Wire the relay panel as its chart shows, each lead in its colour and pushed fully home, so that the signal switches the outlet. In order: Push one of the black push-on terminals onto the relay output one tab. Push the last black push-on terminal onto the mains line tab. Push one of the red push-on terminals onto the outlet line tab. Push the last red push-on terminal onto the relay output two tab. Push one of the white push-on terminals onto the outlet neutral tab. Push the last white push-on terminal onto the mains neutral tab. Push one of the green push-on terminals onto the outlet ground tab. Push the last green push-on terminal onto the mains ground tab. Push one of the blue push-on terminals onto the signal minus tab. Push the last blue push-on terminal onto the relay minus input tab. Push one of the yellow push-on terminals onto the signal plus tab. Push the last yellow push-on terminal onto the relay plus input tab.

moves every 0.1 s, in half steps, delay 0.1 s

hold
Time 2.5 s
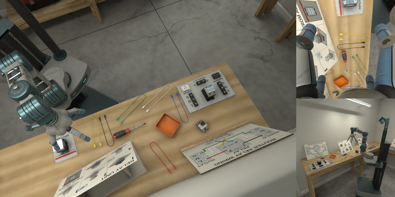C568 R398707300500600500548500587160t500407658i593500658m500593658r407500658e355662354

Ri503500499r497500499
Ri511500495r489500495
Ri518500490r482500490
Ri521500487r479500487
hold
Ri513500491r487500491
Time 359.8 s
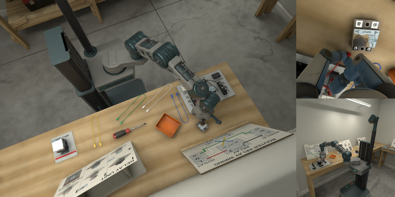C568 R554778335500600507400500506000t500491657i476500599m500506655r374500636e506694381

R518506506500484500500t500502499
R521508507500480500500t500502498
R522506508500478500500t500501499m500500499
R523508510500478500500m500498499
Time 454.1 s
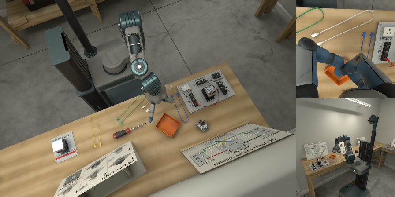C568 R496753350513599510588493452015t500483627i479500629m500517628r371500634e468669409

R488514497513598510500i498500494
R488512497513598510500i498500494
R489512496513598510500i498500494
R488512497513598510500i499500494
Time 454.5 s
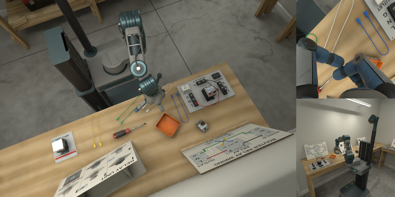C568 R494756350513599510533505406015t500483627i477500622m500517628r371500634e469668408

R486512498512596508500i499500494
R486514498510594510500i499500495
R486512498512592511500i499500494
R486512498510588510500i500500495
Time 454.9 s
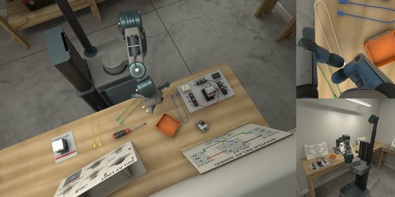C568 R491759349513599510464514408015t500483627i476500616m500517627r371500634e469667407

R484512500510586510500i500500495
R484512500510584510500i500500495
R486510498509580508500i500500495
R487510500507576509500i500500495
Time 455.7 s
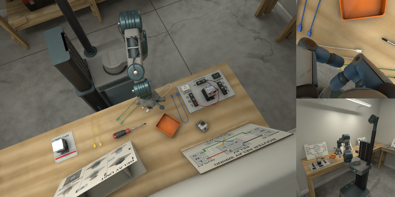C568 R485763349511599509401511501015t500483627i476500604m500517627r371500634e469666406

R490508500506556508500i501500496
R490506500505550506500
R491506502504544505500
R491504502504538505500
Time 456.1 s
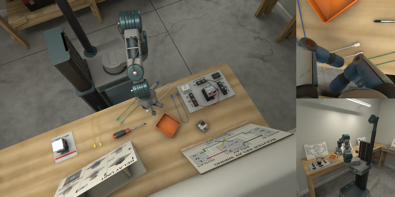C568 R483765349509599509409505541015t500483627i476500599m500517627r371500634e469665406

R493504501504534505500
R494504499502528503500
R496504501501522502500
R497502502501518502500
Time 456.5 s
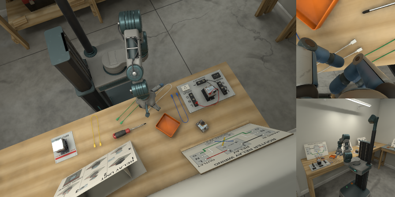C568 R481766349509599509422501563015t500483627i477500598m500517627r371500634e469665406

R498502501501512502500
R498500501501506502500
hold
R500500500
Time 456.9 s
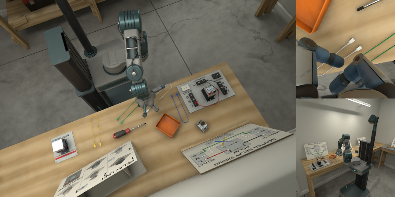C568 R481766350509599509429500570015t500483627i477500598m500517627r371500634e469665406

hold
hold
R499508498r498500498
R496518495
R495532491
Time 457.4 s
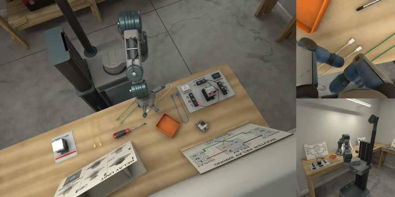C568 R480767349508599509429500570015t500483627i477500598m500517627r371500633e469665405

R494542489r499500498
R494550487500502500500
R493552485
R493550488
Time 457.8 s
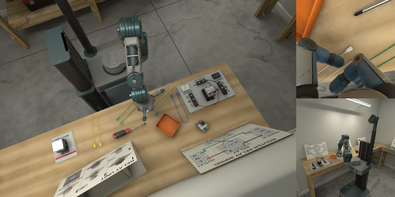C568 R479777347508599509429499571015t500483627i477500598m500517627r369500631e469668399

R497542492
R498532497
R499524498
R500516500
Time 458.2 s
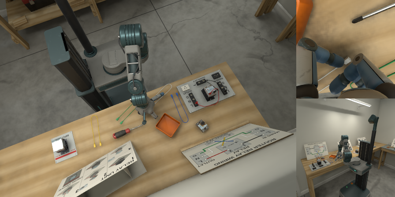C568 R478785345509599509429499571015t500483627i477500598m500517627r369500631e469671392

R500510500
hold
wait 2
Rt500503502m500498501
hold
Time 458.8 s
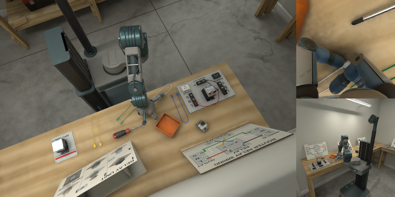C568 R478787345509599509429500571015t500483627i477500598m500517627r369500631e469672391

hold
Rt500503502m500498501
hold
Rt500503502m500498501
Rt500503501
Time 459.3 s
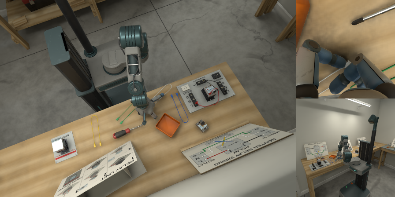C568 R478787345509599509429500571007t500488629i477500598m500514629r369500631e469672391

Rt500503501m500498500
R500504503t500503501m500498500
Rt500503501
Rt500503501m500498500
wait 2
Rr501500501
hold
Rm500497499
Rr502500502
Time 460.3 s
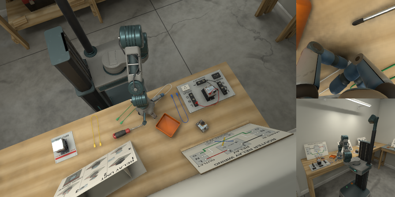C568 R478786345508599509429500571003t500492631i477500598m500514630r371500633e469671391

R498504504r502500502
R498502504r502500502
R500496503
R500490503
R500480500r502500502
R500472500t500501500
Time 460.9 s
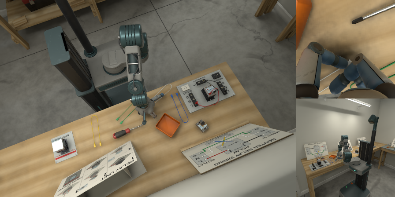C568 R478785345508599509429500571001t500493631i477500598m500513631r372500634e469671392

R500468500
R500470500
R499478498t500502500
R499486498
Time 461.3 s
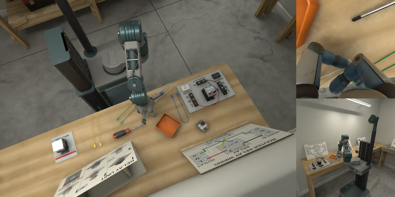C568 R478779345509599509430500571001t500493632i477500598m500513631r374500636e469669396

R500492500
hold
hold
hold
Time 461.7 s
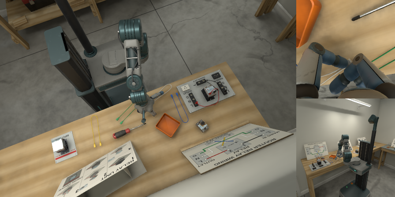C568 R478777345509599509430500571000t500493633i477500598m500513631r374500636e469668397

R502496496497492500500
R505490493496480501500
R511480488493464501500
R515472483491450502500
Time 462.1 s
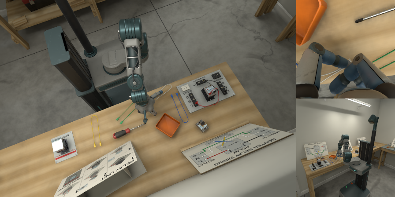C568 R479775344508599507423501564000t500493633i477500598m500513631r374500636e469668397

R516468482491440502500
R518466481491436505500
R519466479491436505500
R522466483492434503500
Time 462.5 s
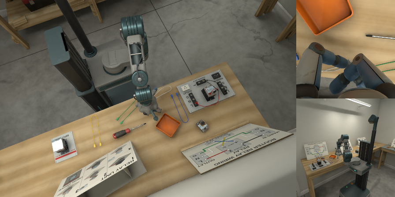C568 R482768340503600503403502525000t500493633i477500598m500513631r374500636e471667400

R526468484495434504500
R533472489497434502500
R539476494498434501500
R543478499498434501500
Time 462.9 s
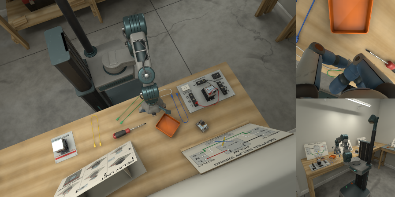C568 R488762337500600500403500476000t500493633i477500598m500513631r374500636e473667401

R544480501500434500500
R547482501500434500500
R546482500500434500500
R547480501500434500500
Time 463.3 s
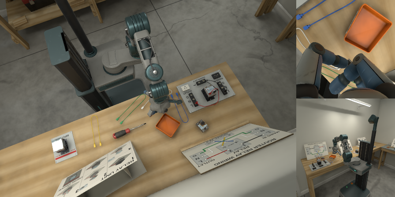C568 R498758338500600500425500433000t500493633i477500598m500513631r374500636e476667401

R548480503502434499500
R552482507499434498500
R555484515497434500500
R561484523496434498500
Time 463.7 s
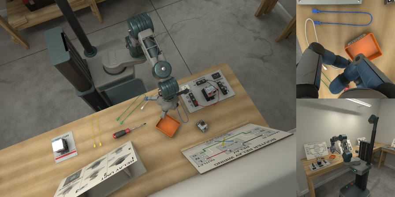C568 R508754339500600499465499406000t500493633i477500598m500513631r374500636e479667401

R565486527496436498500
R569488529494436499500
R571488531493434501500
R570490534493434501500
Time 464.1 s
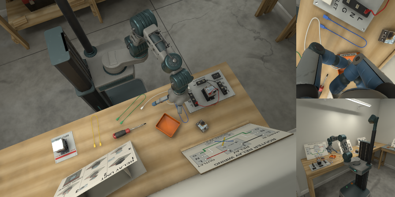C568 R522751344501600496513496401000t500493633i477500598m500513631r374500636e483667405

R566492535493434501500
R558496538491434502500
R550504544488436502500e512504534
R544510549488436502500e508504539
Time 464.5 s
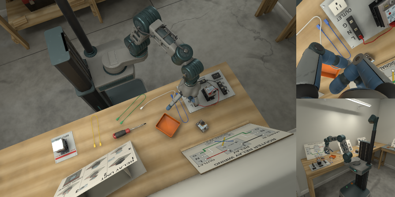C568 R536750352503600491558491419000t500493633i477500598m500513631r374500636e486668409

R538514551488436504500
R537516553487436506500
R534520555485436507500
R527520560482436507500
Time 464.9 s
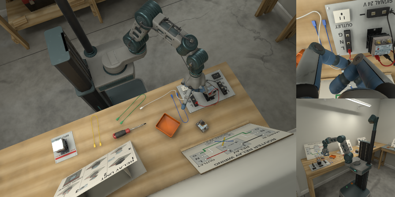C568 R544753362506599484589488455000t500493633i477500598m500513631r374500636e488668417

R516526569477440506500
R503534577471444505500
R487542587465446505500
R477548593459450507500
